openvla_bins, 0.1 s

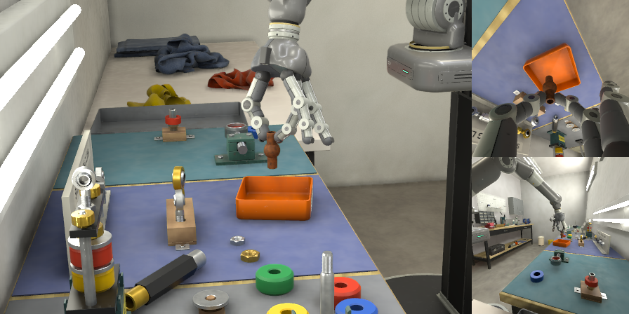R 71 -50 1505, -11 99 1, 82 10 -56, 12, tips 0 -19 175, 30 103 173, 0 16 177, -30 95 176. Camera 1399, -3 -96 -29

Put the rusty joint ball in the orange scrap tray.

129 135 125 128 128 128 0 128 128 128 128 128 128 128 128 128 128 128 128
